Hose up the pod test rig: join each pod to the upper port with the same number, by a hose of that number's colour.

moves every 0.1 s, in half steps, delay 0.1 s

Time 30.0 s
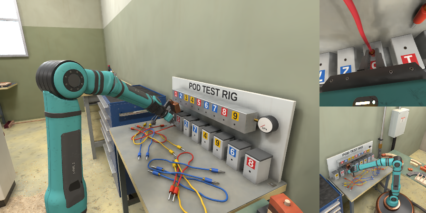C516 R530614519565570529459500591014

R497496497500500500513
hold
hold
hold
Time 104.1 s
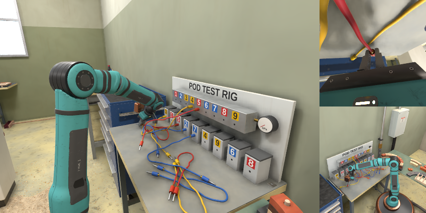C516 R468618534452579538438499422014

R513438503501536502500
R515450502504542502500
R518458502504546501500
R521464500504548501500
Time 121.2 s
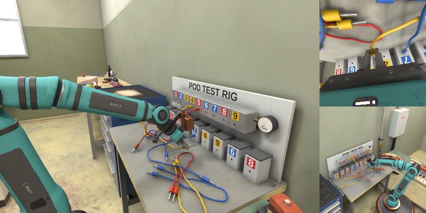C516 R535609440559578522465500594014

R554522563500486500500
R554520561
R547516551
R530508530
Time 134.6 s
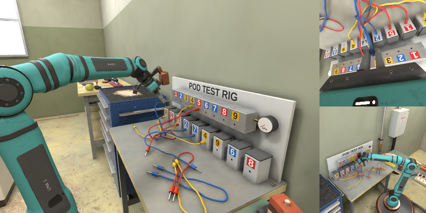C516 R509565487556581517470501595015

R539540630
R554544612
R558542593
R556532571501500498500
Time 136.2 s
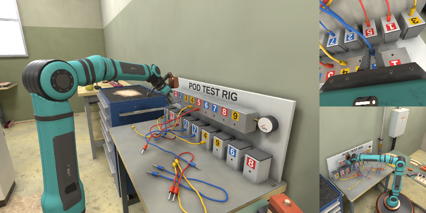C516 R524575518553581524459500591015

R520498509
R522498510
R524498511
R525496512501500498500
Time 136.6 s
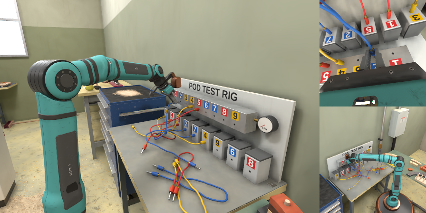C516 R527576519553581524458500591015

R528496511502500496500
R530498511
R534498513504500495500
R532498512
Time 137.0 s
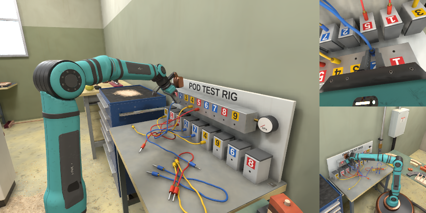C516 R531576521553581524458500591015

R533498515
R525498512502500495500
R520498509
hold
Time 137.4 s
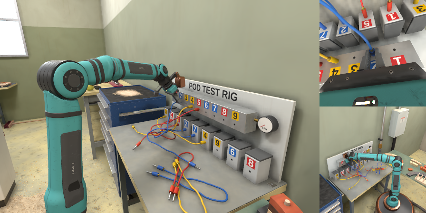C516 R533575522553582524459500591015

hold
R511498505504500495500
R504496502503500499500
R498496499502500501500
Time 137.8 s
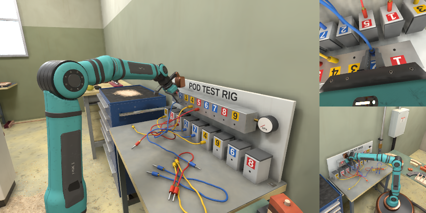C516 R533575522553582524459500591015

R495494498501500503500
hold
hold
hold
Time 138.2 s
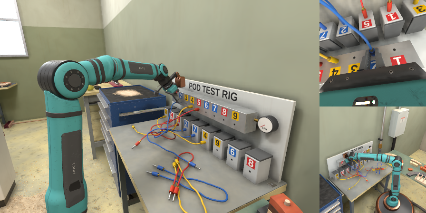C516 R533575522552582524459500591015

R497496497500500500500
hold
hold
hold
R496496498500500500513
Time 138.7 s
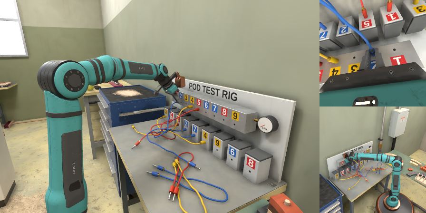C516 R533575522552582524458500591015

hold
hold
R499498497
R499496497
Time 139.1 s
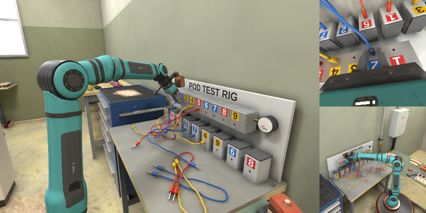C516 R533575522552582524458500591028

R485480493
R469456490
R443434496502490501500
R423422504503476499500
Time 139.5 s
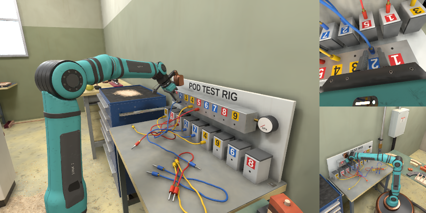C516 R530572521552582524458500591028

R409436519501464498500
R402454528501458498500
R402484537501456498500
R404502539503454499500
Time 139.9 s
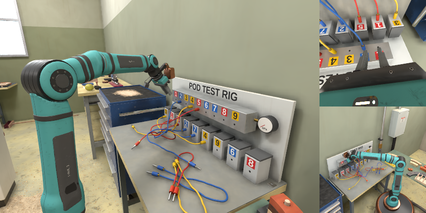C516 R515562525547581534441500581028

R408518538504454498500
R414530537504452498500
R419538535504452499500
R423544533504452499500
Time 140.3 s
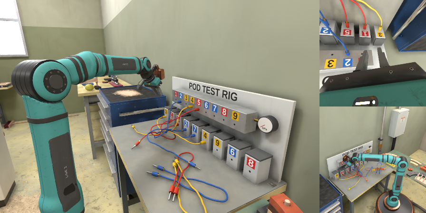C516 R500565531538580546422500563028

R427550532504454499500
R429556530503454501500
R432564529503454501500
R433568527503454501500
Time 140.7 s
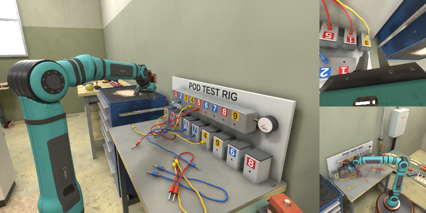C516 R488574537525579556408500540028

R437576525504452499500
R438582524504454499500
R446586522504456499500
R456586516502462502500
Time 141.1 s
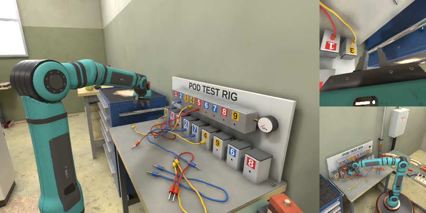C516 R477587542509578562401501514028

R471564509502472502500
hold
hold
R498500498
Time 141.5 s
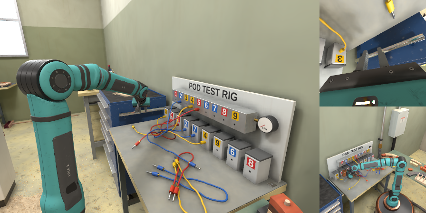C516 R473597544500577563400500499028

hold
R500498498
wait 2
R502496496
R504496496
hold
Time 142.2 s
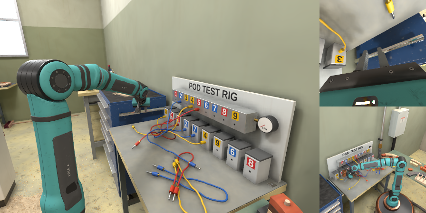C516 R473597543499577563400500499028

hold
hold
R496498496
R480500486500492500500
R458502472500484500500
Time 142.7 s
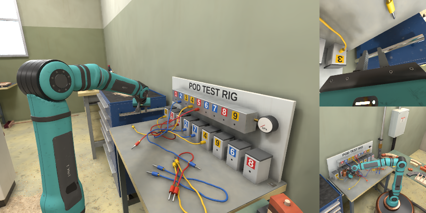C516 R473597543499577563400500499028

R439508455502474500500
R429512441502468500500
R427520430502462500500
R435528427502462500500
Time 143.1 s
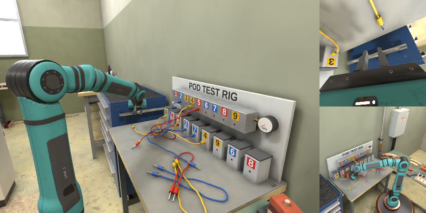C516 R463599536490577563401500485028

R463538438502464500500
R490546456500470500500
R507536475499480502500
hold
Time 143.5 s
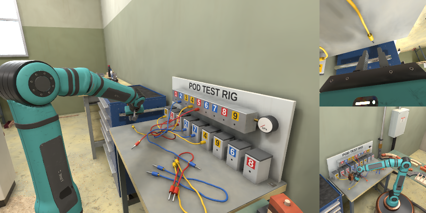C516 R458605527478577561406501466028

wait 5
R498498499
hold
hold
hold
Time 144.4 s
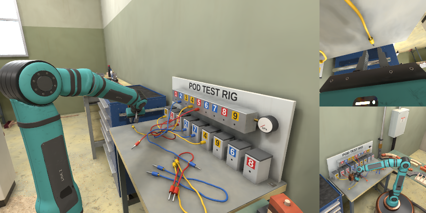C516 R458607526476577560407500463028

R493516517501496498500
R487534532499494497500
R487550538498492499500
R490552530498492499500
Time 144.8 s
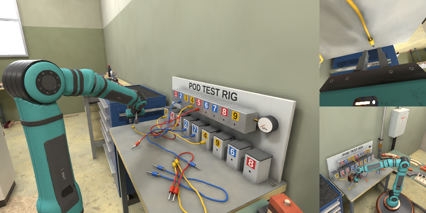C516 R457611529475577559408500461028

R491544516
R495538507
R497528501
R501524498498500499500
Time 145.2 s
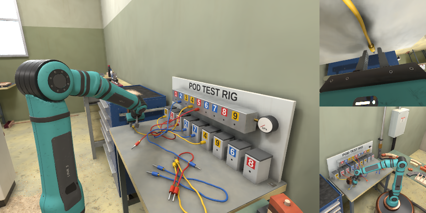C516 R456618533474577558409500458028

hold
hold
R499500497
R499498497500500500473
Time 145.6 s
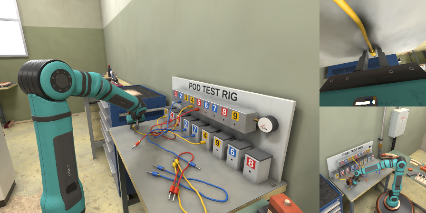C516 R456621533474578557409500458027

hold
hold
hold
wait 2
R502470496500502500500
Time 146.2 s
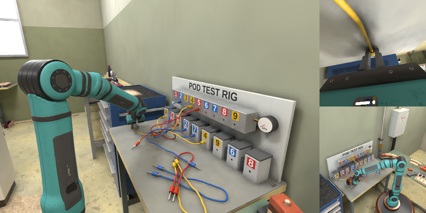C516 R456621533474578557409500458014

R504440495500506500500
R508410493501520498500
R514398489501534498500
R519394484503544499500
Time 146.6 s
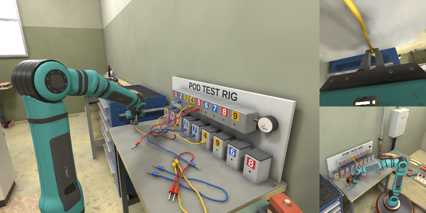C516 R457612532478578558407500464014

R526396480502546501500
R534398476502548501500
R539402471500548500500
R545406468500548500500
